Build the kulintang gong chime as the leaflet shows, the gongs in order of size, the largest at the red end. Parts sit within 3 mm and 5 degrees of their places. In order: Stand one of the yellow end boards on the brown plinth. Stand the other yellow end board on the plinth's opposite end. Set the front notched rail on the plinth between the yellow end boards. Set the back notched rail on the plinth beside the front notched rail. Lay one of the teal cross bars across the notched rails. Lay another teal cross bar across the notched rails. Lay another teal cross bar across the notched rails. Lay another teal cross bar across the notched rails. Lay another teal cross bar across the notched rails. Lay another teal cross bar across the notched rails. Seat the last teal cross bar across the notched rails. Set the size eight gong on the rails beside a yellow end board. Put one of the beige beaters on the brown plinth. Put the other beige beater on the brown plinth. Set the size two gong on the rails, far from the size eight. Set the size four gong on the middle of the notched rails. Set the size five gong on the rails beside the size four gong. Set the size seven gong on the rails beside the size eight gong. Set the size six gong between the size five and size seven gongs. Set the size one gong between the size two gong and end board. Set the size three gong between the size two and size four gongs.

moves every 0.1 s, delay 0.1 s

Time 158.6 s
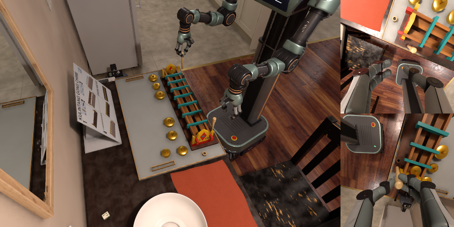C551 R521711539499600499421498439006t500488645i512510646m488513646e585673584 L569708422501600499439501579024t500521645i512480647m488480646e633666465

R505520490
R502513498
hold
R500501501
hold
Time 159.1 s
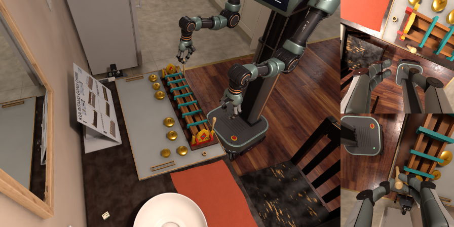C551 R522719535499600499421499439006t500488645i512510646m488513647e589673578 L569708422501600499439501579024t500521645i512480647m488480646e633666465

Rm500487495
hold
R501499501
hold
R500499501
R500499501
hold
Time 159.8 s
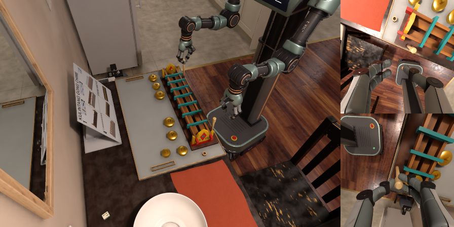C551 R522719535499600499421498439006t500488645i512510646m488513646e589674578 L569708422501600499439501579024t500521645i512480647m488480646e633666465

hold
R502500501501500502500
R502501501502500503500
R503502500
R502504499501500502500
R501508500
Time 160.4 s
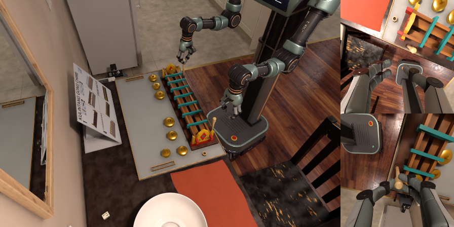C551 R522720535496600501421498439006t500488645i512510646m488513646e591674577 L569708422501600499439501579024t500521645i512480647m488480646e633666465

R501511501
R501512501
R501511501
R501508501
R501505501
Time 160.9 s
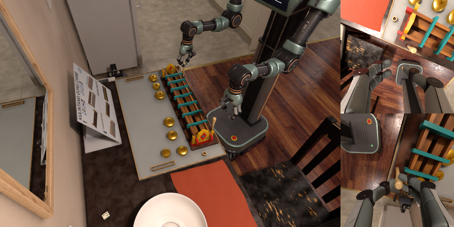C551 R522725535495600501421497439006t500488645i512510646m488513646e592674577 L569708422501600499439501579024t500521645i512480647m488480646e633666465

R500503500
hold
hold
R501499501
Rt500510496i500493498m500490496
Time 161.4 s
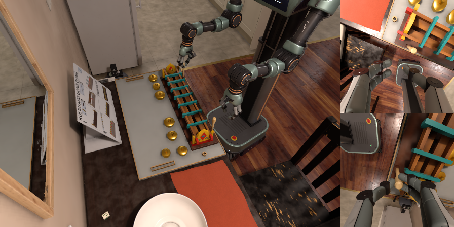C551 R522727535495600501421497439006t500488645i512510646m488513646e592674577 L569708422501600499439501579024t500521645i512480647m488480646e633666465

R501498501t500504499i500498499m500496499
Rt500499500i500501500m500501500
Rt500498500i500502500m500502500
Rt500497500i500503500m500503500
Rt500496500i500504500m500504500
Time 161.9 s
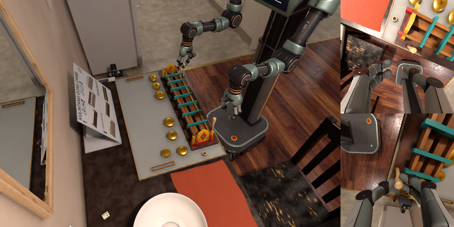C551 R522727535495600501421497439011t500485646i512512647m488515647e592674577 L569708422501600499439501579024t500521645i512480647m488480646e633666465

Rt500493500i500508500m500506500
R501495500t500495500m500504500
R501491500
R500484501i500502500
R500479501
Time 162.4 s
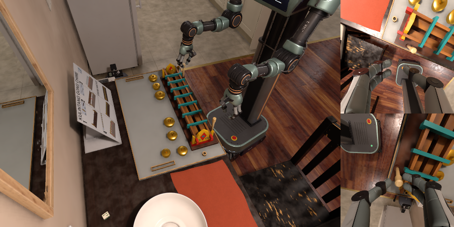C551 R523725535495600501421497439024t500479646i512520647m488520647e593674577 L569708422501600499439501579024t500521645i512480647m488480646e633666465

R501481501
R501487500
R501494500
hold
R501499501
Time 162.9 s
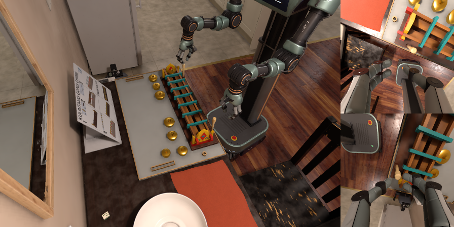C551 R522718535495600501421497439024t500479646i512520647m488520647e592673576 L569708422501600499439501579024t500521645i512480647m488480646e633666465

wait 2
B504501507
B511502518
B520504531
B527506544
B534508556
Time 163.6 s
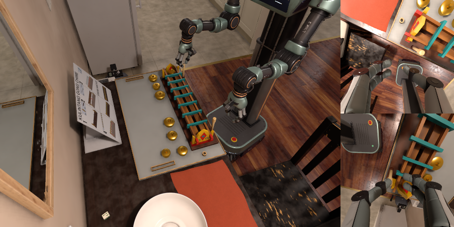C551 R520717524495600501425496434024t500479646i512520647m488520647e587673571 L573708414501600499434502575024t500521645i512480647m488480646e634666462

B539510564
B543511571
B546512576
B547512578
B546512577
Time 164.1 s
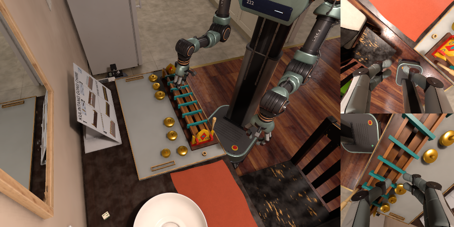C551 R515718476495600500444497417024t500479646i512520647m488520647e570673540 L594708383501600500417501556024t500521645i512480647m488480646e641666446

B546512577
B543511571
B538510563
B532508554
B527506544
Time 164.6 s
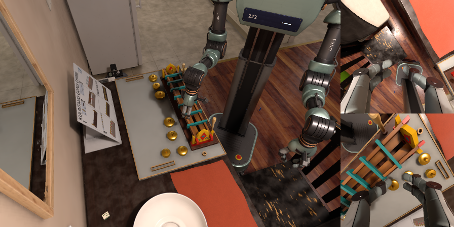C551 R523718427495600499467497406024t500479646i512520647m488520647e560673502 L623709357501600500406501533024t500521645i512480647m488480646e653666430

B519504531
B511503519
hold
hold
hold
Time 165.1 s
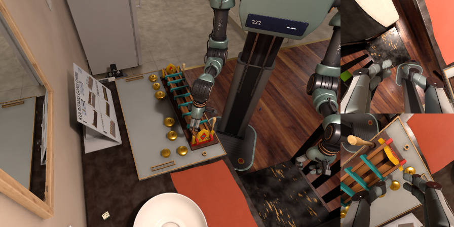C551 R529718412495600498475497403024t500479646i512520647m488520647e559673488 L634709351501600500403501525024t500521645i512480647m488480646e659666425

hold
hold
hold
hold
hold
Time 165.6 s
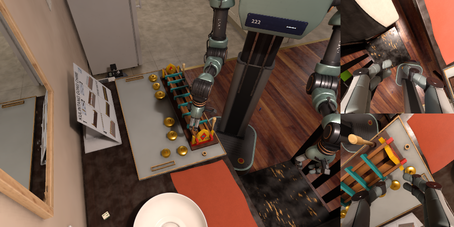C551 R528718413495600498475497403024t500479646i512520647m488520647e558673488 L634709351501600500403501525024t500521645i512480647m488480646e659666425

hold
hold
R494499507
R486501516
R475508529500499499500
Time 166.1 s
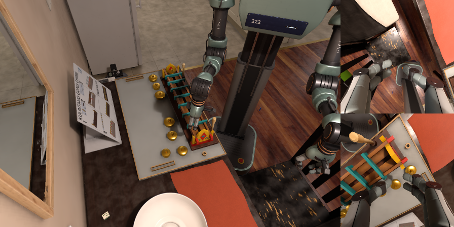C551 R527718414495600498475497403024t500479646i512520647m488520647e557674488 L634708351501600500403501525024t500521645i512480647m488480646e659666425

R465518540501498498500
R459532547501498498500
R458543548500499498500
R461544545500499498500
R467536538501499498500
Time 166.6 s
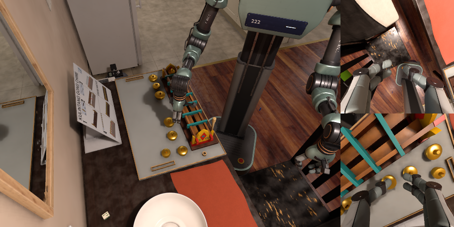C551 R508733436498600499477499403024t500479646i512520647m488520647e535671510 L634708352501600500403501525024t500521645i512480647m488480646e659666425

R477524527
R486515518
R494506508
R499501503
hold
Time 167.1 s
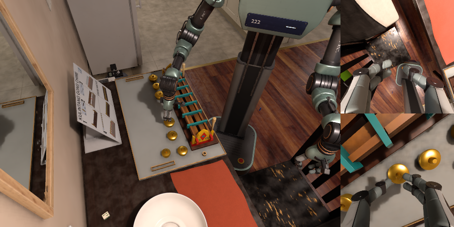C551 R498743446500600500478500402024t500479646i512520647m488520647e525666519 L634708352501600500403501525024t500521645i512480647m488480646e659666425

hold
hold
hold
R502499500
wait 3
R500503500500499499500
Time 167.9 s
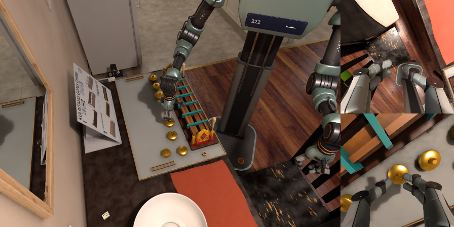C551 R499743446500600500478500402024t500479646i512520647m488520647e526666519 L634708352501600500403501525024t500521645i512480647m488480646e659666425

R500507500
R500510500
R500511500t500505500i500496500m500495500
R500510501i500495500m500494500
R501508501t500505500
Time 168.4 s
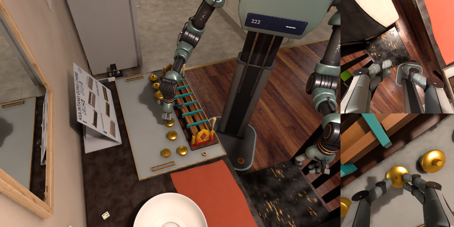C551 R498748446501600500479501402020t500481646i512518647m488518647e527667517 L634708352501600500403501525024t500521645i512480647m488480646e659666425

R501504501t500505500i500495500m500494500
Rt500505500i500495500m500494500
Rt500505500i500495500m500494500
Rt500501500i500495500m500494500
Rt500502499i500499500m500498499
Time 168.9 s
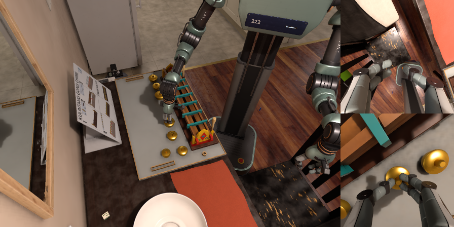C551 R498749446501600500479500402008t500487646i512512647m488511648e527668516 L634708352501600500403501525024t500521645i512480647m488480646e659666425

Rt500507497i500496498m500495497
R501499501t500512495i500493497m500492496
R501494501t500514494i500490496m500490496
R501486500i500491496m500490496
R501474500i500491496
R503464497i500491496m500489496
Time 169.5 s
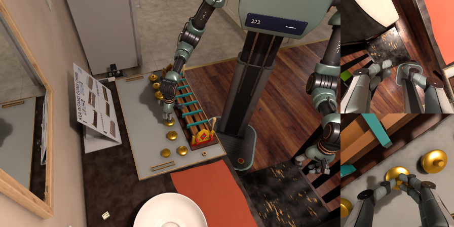C551 R499747446501600500479500402004t500489645i512511646m488510647e527667517 L634708352502600500403501525024t500521645i512480647m488480646e659666425

R511456490499500500500
R522456482499500500500
R535465477499500501500
R546479478
R552489489499500500500
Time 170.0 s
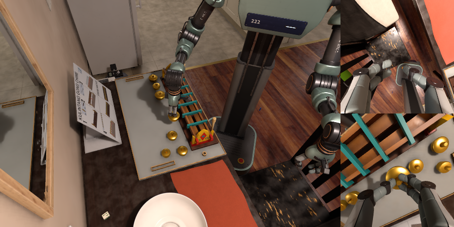C551 R507728439500600499479499402004t500489645i512510646m488510647e528668517 L634708352502600500403502525024t500521645i512480647m488480646e659666425

R552495501499500500500
R543499510499501501500
R532500513
R519501511
R508502506
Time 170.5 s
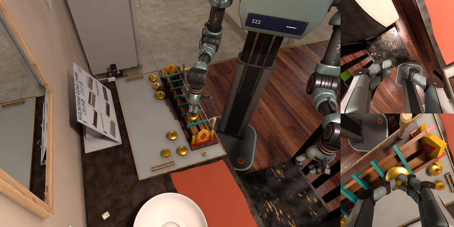C551 R530725439499600497478497403004t500489645i512510646m488510647e556673516 L634708352501600500403501525024t500521645i512480647m488480646e659666425

R502502501
R500502500
hold
hold
R501499502
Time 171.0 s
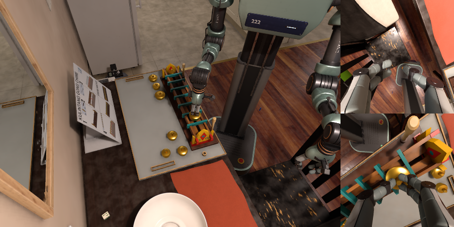C551 R532727440499600497478497403004t500489645i512510646m488510647e559673517 L634708351501600500403501525024t500521645i512480647m488480646e659666425

hold
hold
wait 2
R499499501
R499499501499500500500
R500499501
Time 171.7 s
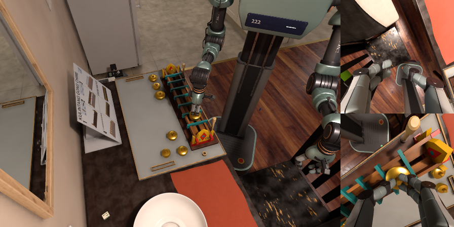C551 R532727440499600497478497403004t500489645i512510646m488510647e559673517 L634708351501600500403501525024t500521645i512480647m488480646e659666425

hold
hold
R501501500
R501503500
R501506500
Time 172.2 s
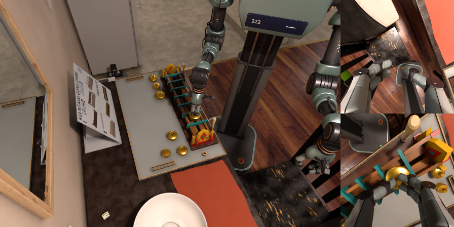C551 R532727440499600497478496403004t500489645i512510646m488510647e559672518 L634708352501600500403501525024t500521645i512480647m488480646e659666425

R501508501
R501509501
R500509501
R500508501
R500505501500500501500
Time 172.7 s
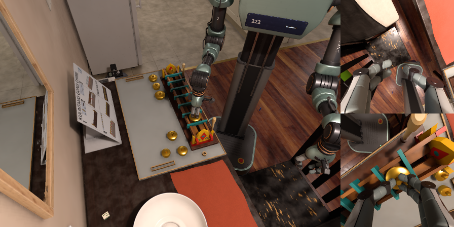C551 R533732440499600497478496403004t500489645i512510646m488510647e560672517 L634708352501600500403501525024t500521645i512480647m488480646e659666425

R500502501
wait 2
Rt500509496i500493497m500492497
Rt500503499i500498499m500497499
Rt500499500i500501500m500501500
Rt500498500i500502500m500502500
Rt500497500i500503500m500503500
R500498501t500496500i500504500m500504500
R500495501t500493500i500508500m500508500
